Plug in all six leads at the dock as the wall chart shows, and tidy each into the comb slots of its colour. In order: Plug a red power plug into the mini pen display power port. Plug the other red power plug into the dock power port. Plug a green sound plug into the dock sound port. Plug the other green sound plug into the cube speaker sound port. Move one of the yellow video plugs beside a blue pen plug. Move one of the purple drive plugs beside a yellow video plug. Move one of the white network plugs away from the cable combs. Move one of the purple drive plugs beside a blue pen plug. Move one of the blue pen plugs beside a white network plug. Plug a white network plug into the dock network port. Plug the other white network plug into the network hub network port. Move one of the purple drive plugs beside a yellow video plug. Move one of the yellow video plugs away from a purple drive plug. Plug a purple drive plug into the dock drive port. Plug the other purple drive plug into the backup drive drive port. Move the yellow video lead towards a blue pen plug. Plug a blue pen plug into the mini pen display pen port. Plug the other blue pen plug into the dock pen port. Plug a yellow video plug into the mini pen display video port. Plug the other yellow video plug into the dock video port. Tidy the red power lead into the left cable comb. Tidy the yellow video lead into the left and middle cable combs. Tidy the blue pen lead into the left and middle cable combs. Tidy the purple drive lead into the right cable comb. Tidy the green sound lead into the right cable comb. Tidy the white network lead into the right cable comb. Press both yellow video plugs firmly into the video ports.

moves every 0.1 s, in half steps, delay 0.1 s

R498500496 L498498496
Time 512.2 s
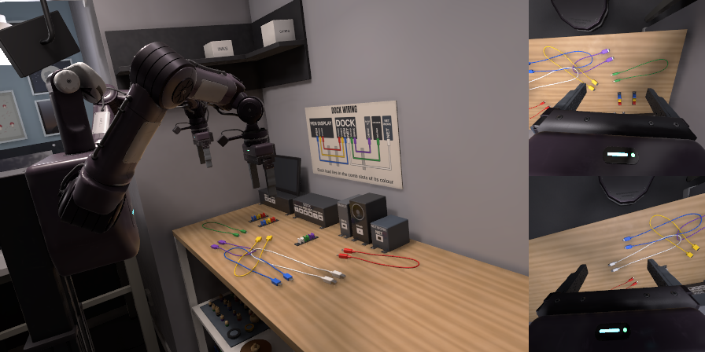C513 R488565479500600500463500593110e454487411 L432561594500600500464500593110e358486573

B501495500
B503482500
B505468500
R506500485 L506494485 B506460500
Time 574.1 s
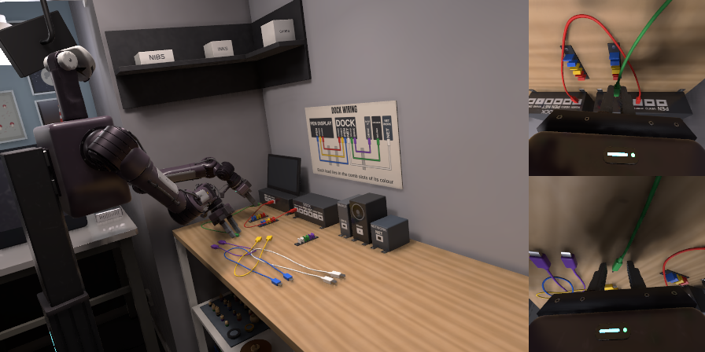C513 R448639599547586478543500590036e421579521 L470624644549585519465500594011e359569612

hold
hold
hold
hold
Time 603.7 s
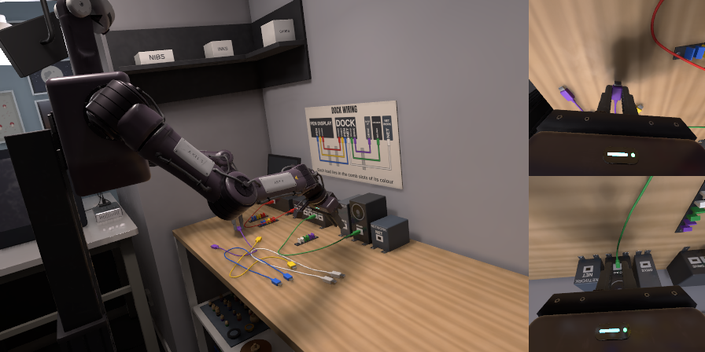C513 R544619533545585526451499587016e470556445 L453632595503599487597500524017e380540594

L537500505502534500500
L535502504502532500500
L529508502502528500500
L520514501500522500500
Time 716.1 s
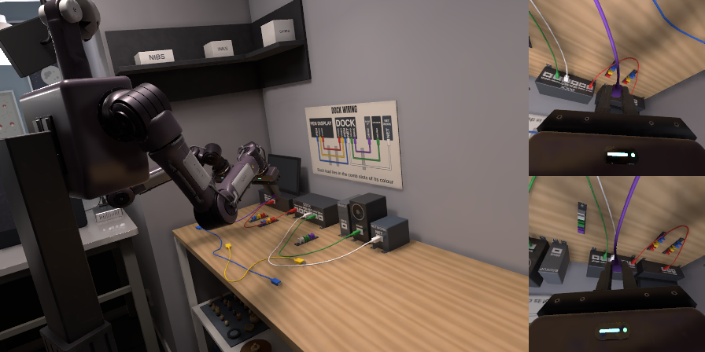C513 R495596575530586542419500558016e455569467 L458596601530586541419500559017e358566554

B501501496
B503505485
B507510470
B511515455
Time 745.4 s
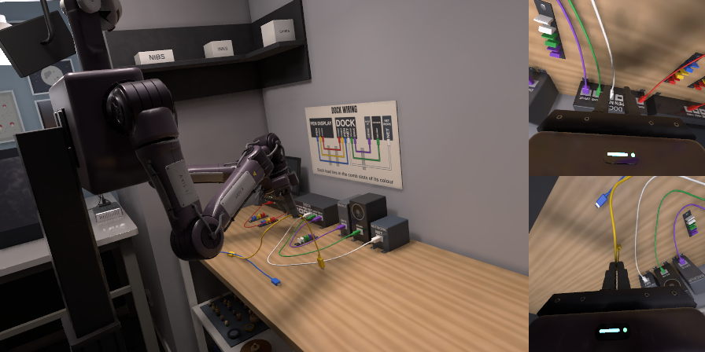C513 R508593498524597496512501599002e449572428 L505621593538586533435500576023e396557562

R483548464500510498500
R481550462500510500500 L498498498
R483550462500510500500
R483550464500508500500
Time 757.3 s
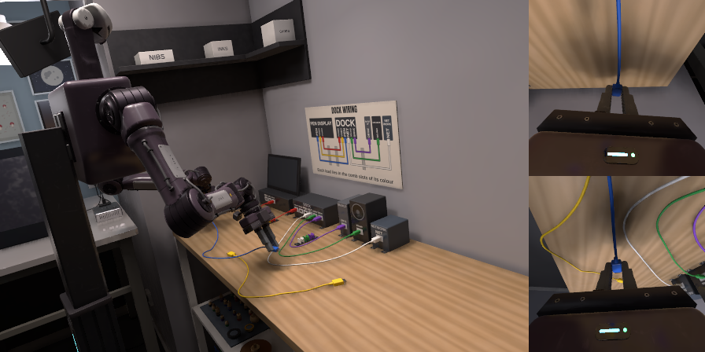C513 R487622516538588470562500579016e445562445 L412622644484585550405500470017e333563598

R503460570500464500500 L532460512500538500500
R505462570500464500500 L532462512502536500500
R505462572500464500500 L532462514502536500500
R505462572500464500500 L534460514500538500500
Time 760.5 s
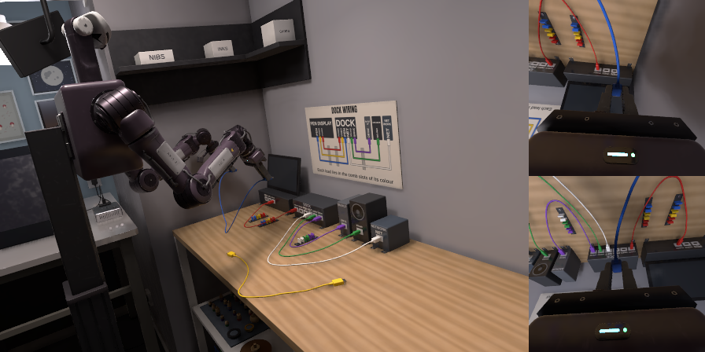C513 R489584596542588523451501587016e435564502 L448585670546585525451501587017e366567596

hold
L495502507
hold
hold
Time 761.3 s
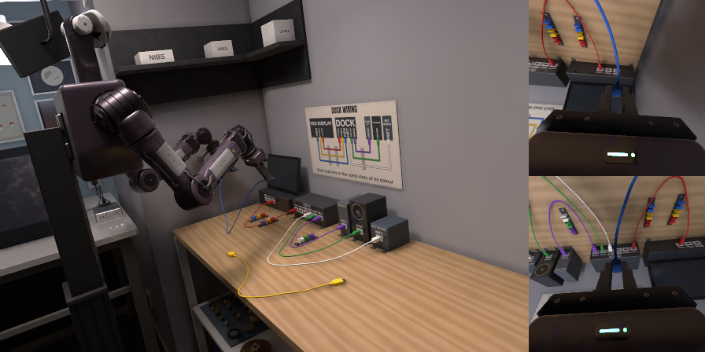C513 R490584594542588523451500587016e435564502 L449584668546585526451500587017e366567595

L498498500
R498500500 L496500502
R498508498e502508504 L498508500e501508506
R498522496e502522504 L499522496e501522506
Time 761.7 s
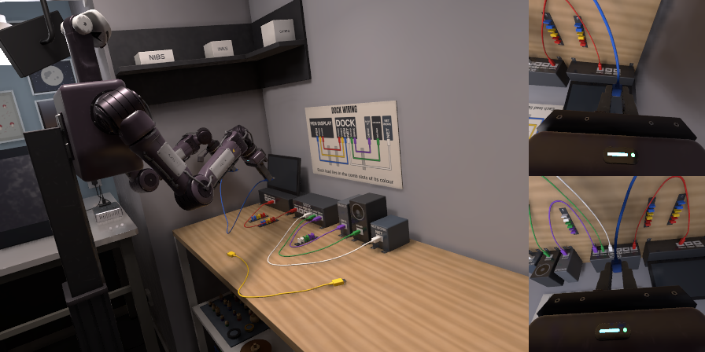C513 R490585594542588523451500587016e435564502 L449584668546585526451500587017e366567596

R499536496e502534504 L499536494e499534506
R502546498e502538502 L499546496e495540507
R500548498e502540500 L500548498e495540507
R498542498e502538502 L498542498e499538506
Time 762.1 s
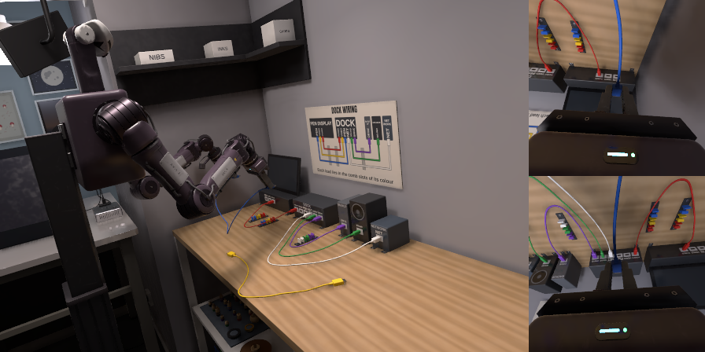C513 R491594594541588523452500587016e435571501 L449594668545585526451500587017e365574596

R498536496e502538504 L498534498e503538506
R499536496e502538504 L498534496e503538506
R499536496e501538504 L499536496e503538506
R500538498e501538504 L500538498e501538506
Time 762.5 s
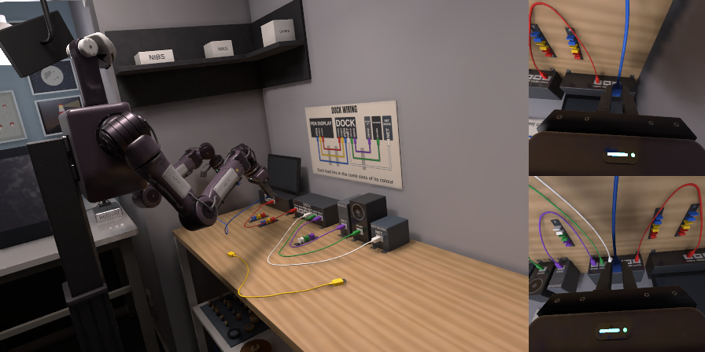C513 R490603594542588523452500587016e435580501 L449603668546585526451500587017e365583596

R500538498e502538504 L500536498e503538506
R498528498e503538508 L498528498e506536503
R499512496e501524508 L498512496e508524503
hold
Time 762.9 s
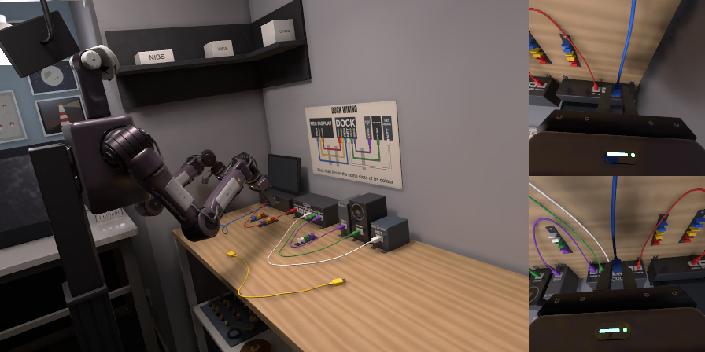C513 R490610594542588523452500587016e435589501 L449610668546585526451500587017e366592596

R498498498
hold
hold
R508508503 L506508503
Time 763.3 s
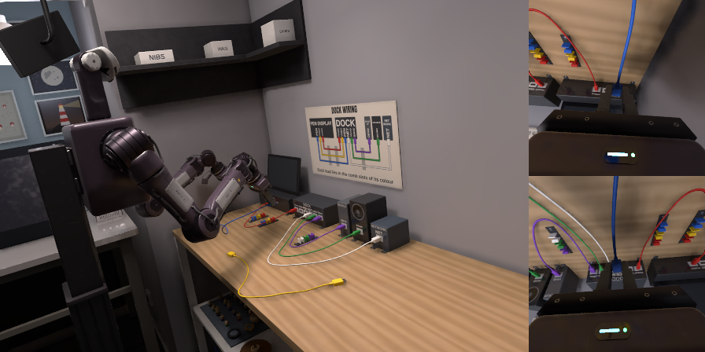C513 R490610594542588523451500587016e435590502 L449610668546585526451500587017e366593595

R519516508 L517518510
R533530518 L533530518
R544542527 L545542524
R554550531 L554552531
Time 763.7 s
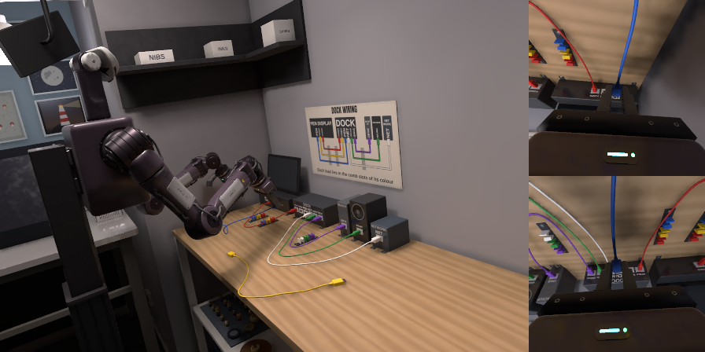C513 R496616597541588523452500587016e437588503 L455615671545585525451500587017e365592600

R559554535502498498500 L557554535
R556550531 L552548532
R552540526 L548538528
R541526521 L541526523
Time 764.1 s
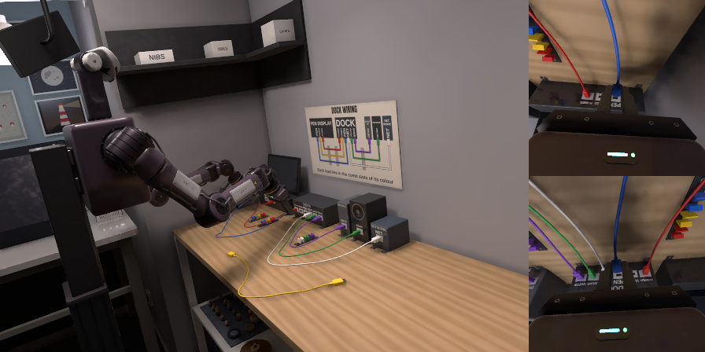C513 R509627605542588523451500587016e444582510 L467627679545586525451500587017e369586611

R531514518 L530514516
R519506510 L519504510
R511500505 L510500503
L506496499
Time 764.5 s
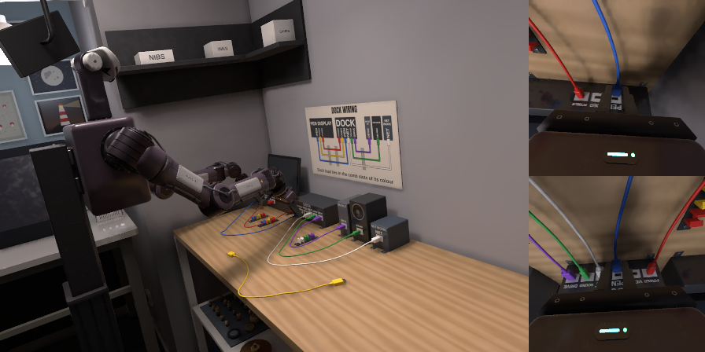C513 R515631609542588524451500587016e447576517 L473631683545585526451500587017e375580616

hold
R499498496
L498498496
hold
hold
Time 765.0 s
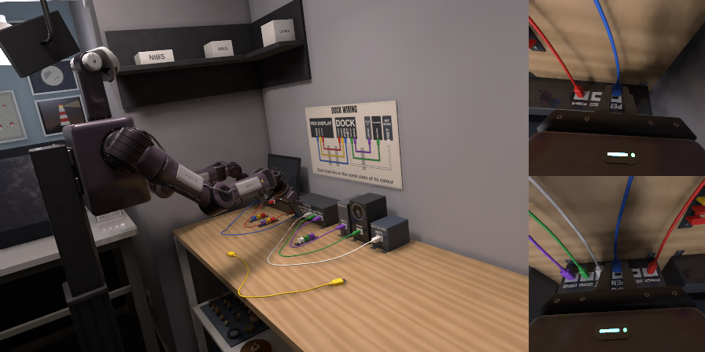C513 R516631609542588524451500587016e447575518 L474631683546585526451500587017e376579616

hold
L497496494
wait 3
R500498498 L502496498
R504498498500500502500 L504496499
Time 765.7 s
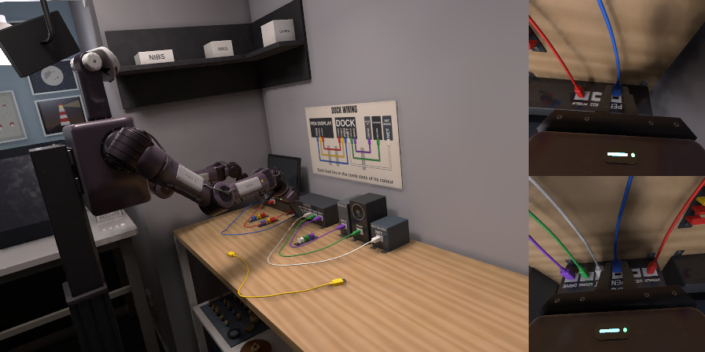C513 R516631609542588524451500587016e447575518 L474631683546585526451500587017e376579616

R508496501 L508496501
R511496505 L511496505500498502500
R513496506 L513496506
R515496506498500502500 L515496506500500502500
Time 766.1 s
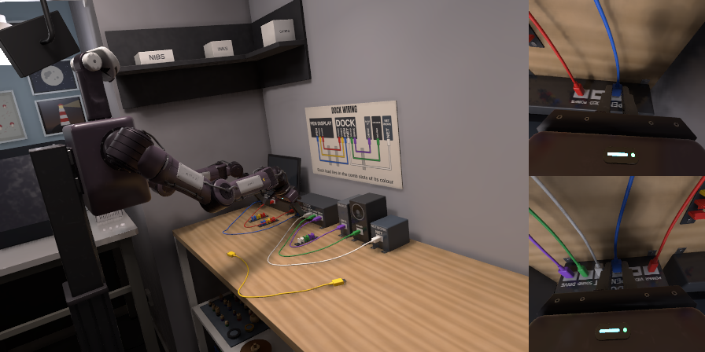C513 R518631610541588524451500587016e448573520 L476631684545586526450500587017e378577617

R517494508 L519496510500500500500
R519496510504500498500 L520498512501500496500
R521498507510500485500 L519500510510500485500
R517498506515500476500 L517500508515498476500
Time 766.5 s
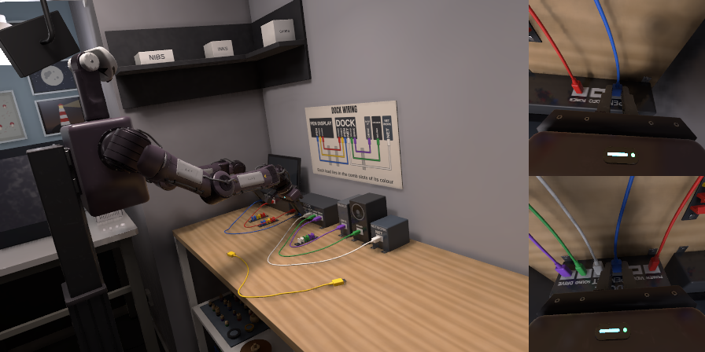C513 R519631611539589523451500587016e449568525 L477631685544587524451500587017e382572619

R515496504507500489500 L515498508507498489500
R513492506495500509500 L515494508495500507500
L515494508495500509500
R513494504502500500500
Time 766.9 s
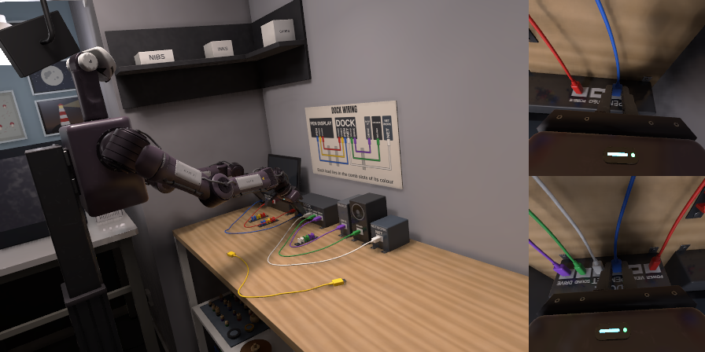C513 R520631612542587524450500587016e449568524 L477631685546585526451500587017e381573619

R513494504504500498500
hold
hold
R508494501 L511496505
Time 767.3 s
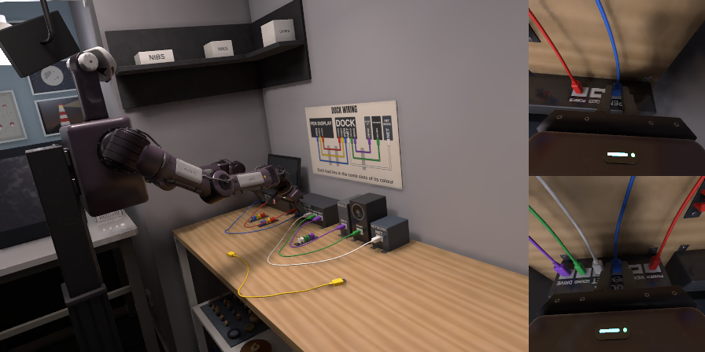C513 R520631612541588524450500587016e449568525 L477631685544586525451500587017e382572619

R502494498502500498500 L506496501
R498494496 L500496498502498498500
R495494495 L496496497
L495496495
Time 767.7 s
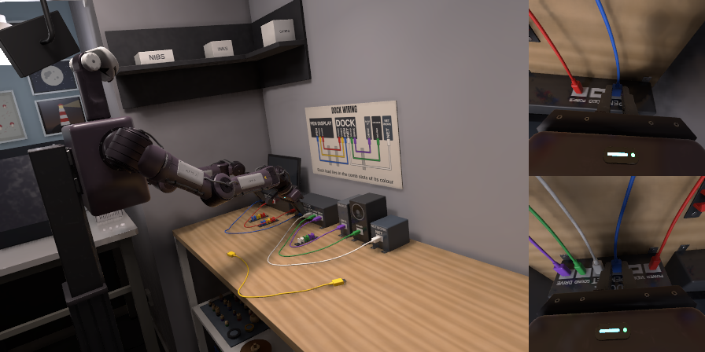C513 R520631612541588524450500587016e449570523 L477631685545586526450500587017e380574618

hold
L497496494500500500500
R497494494500500500500
hold
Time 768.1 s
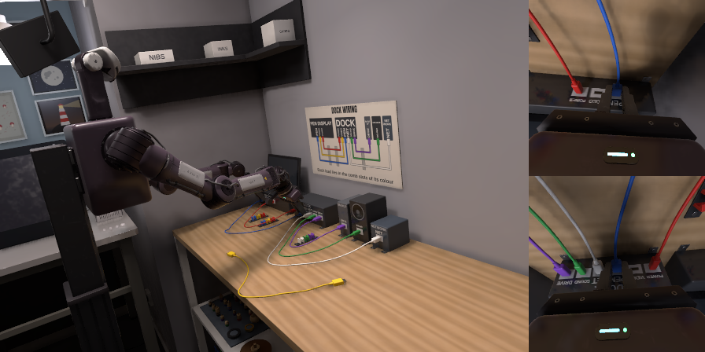C513 R520631612541588524450500587016e448571522 L477631685545585526450500587017e379576618

hold
R499494496 L500496498
R502494498500500500510 L502496498500500500510
R502494498500500500506 L502496500500500500506
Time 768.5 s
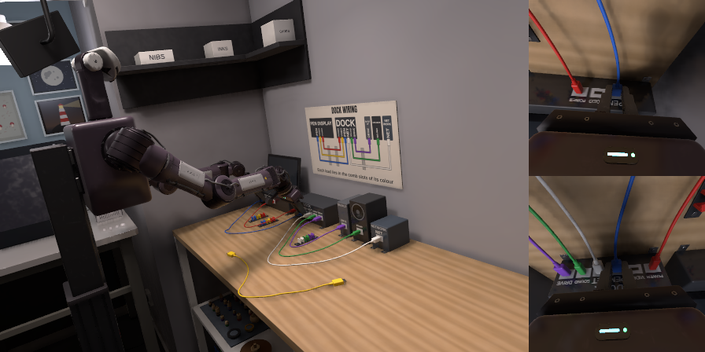C513 R520631612541588524450500587016e448571522 L477631685545585526450500587017e379575618

hold
hold
hold
hold
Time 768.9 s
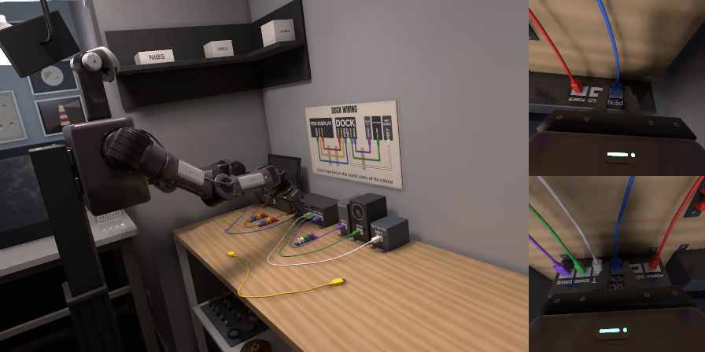C513 R520630612541588524450500587022e449570523 L478631685545586526450500587022e380574618

hold
R493492493 L493490493
R489484489 L489482491
R478472485 L478470485
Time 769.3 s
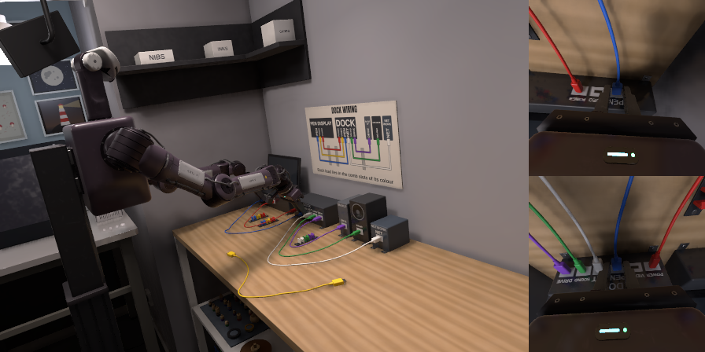C513 R520630612541588524450500587022e449570522 L478630685545585526450500587023e379575618

R465464476 L465462476
R447462466 L449462466
R439466462 L439464462
R448474468 L446474469
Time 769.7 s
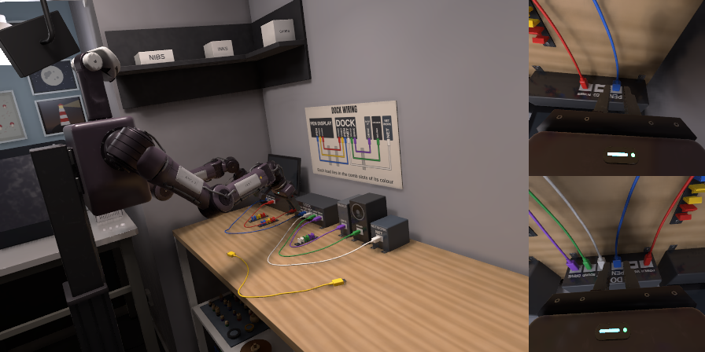C513 R512623607541588524450500587022e446578514 L470623681545585526450500587023e373582614

R465484476 L463484479
R482494488 L484494488
R496500497500502500500
hold
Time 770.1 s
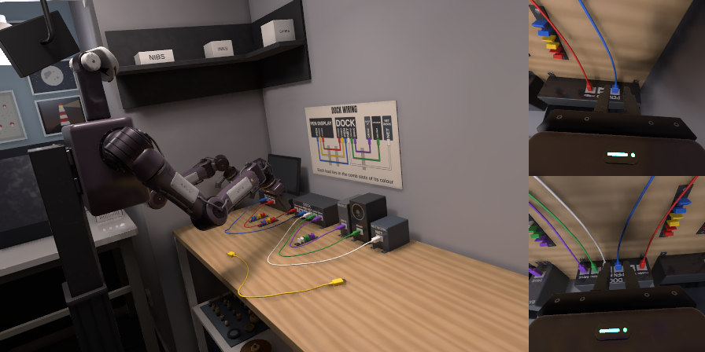C513 R504619602541588524450500587022e442584509 L462619676545585526450500587023e368588608

hold
hold
B497496503
B492488508
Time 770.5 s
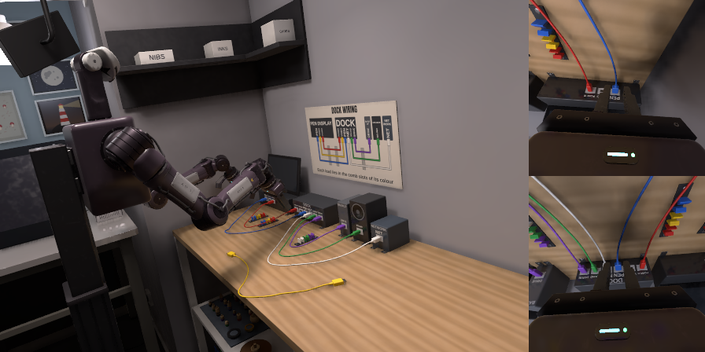C513 R504619603542588524451500587022e442584509 L462619676545585526450500587023e368588608

B487479514
B482471518
L499492490 B477463522
B472457527
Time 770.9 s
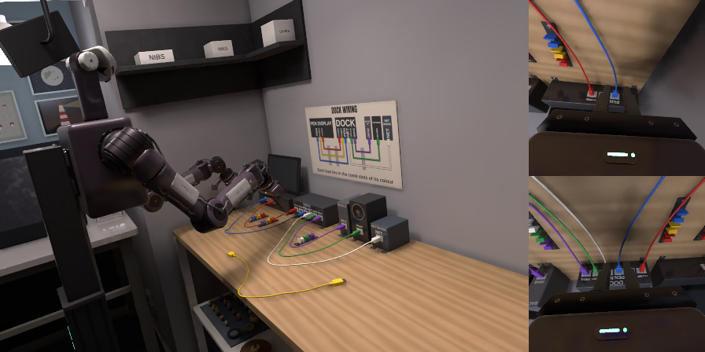C513 R501620599541588525447500585022e442584502 L456620671544585528447500585023e364588598

B470452531
B468448533
B466445534
B465444535
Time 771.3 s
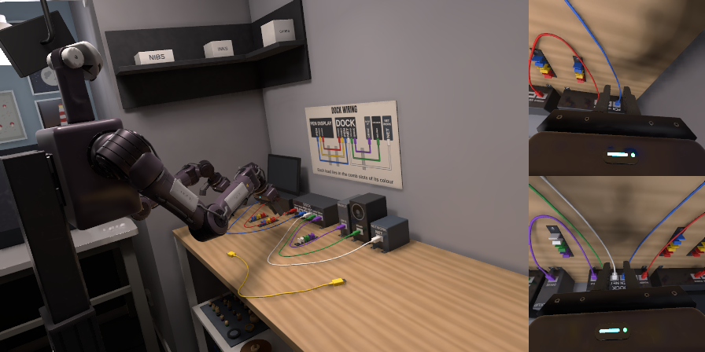C513 R494619586538588529440500580022e445584485 L443619654541585532439500580023e358588574

B466444535
B467445534
B468448532
B470453530
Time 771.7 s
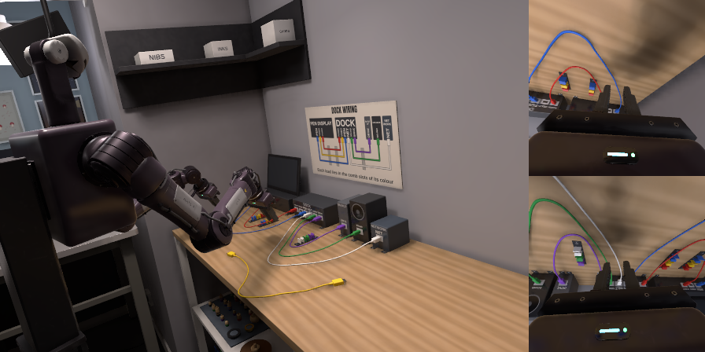C513 R488619571535588533432500573022e450584466 L430619633538585536431500572023e354588545

B474458526
B478464523
B482472518
B487480513
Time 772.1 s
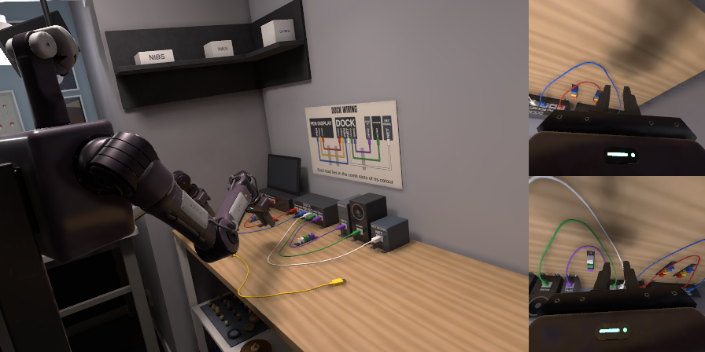C513 R485619559532588536426500567022e456584451 L421619615534585539425500566023e354588522

B492488507
hold
hold
R501500492500502500516 L499500494500494500516 B500500500
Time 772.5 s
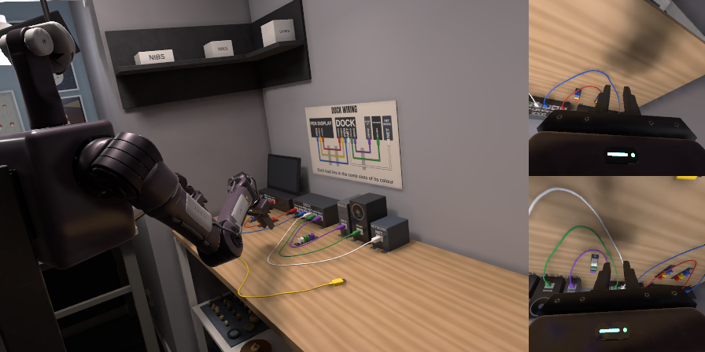C513 R484619555531588537424500565022e457584447 L419619610533585540424499565023e354588515

R509500479500506500500 L504500483500488500500
R521500459502510500500 L512500468500480500500
R529502446502512500500 L519500459500474500500
R533506441500514500500 L520502455500468502500
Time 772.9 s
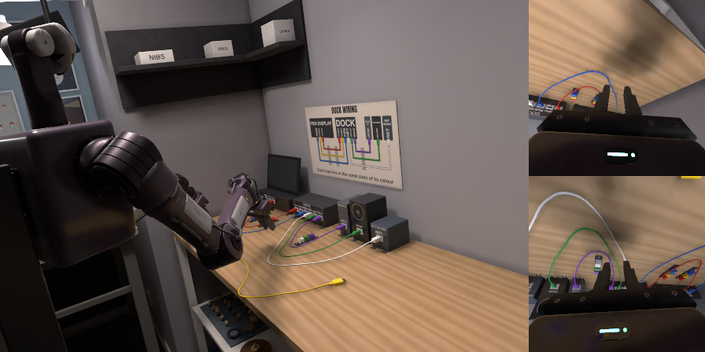C513 R486620552533588535427500568029e458586443 L420620608530586542418500557032e352589513

R535506441500516498500 L520506455498466502500
R536506439500516498500 L522508455498466500500
R536506439500516500500 L522506455498466500500
R534506439500516500500 L520504455498466500500
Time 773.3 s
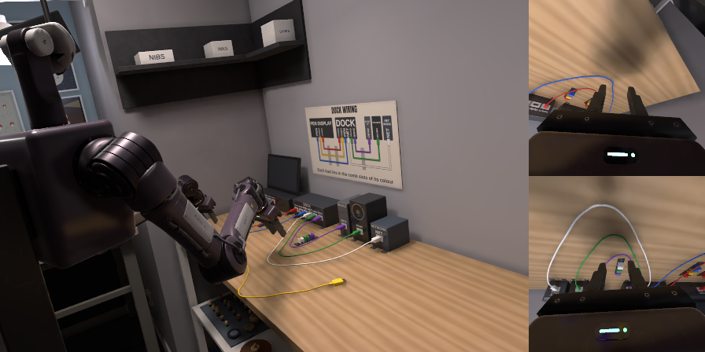C513 R494621538537587532435500576038e460589433 L425621598517586548406500535039e348590512

R534506439500516498500 L520504455498464500500
R534506437500516498500 L520506453498464500500
R534504439500516500500 L520506453500466500500
R534504439500516500500 L520506455500466500500
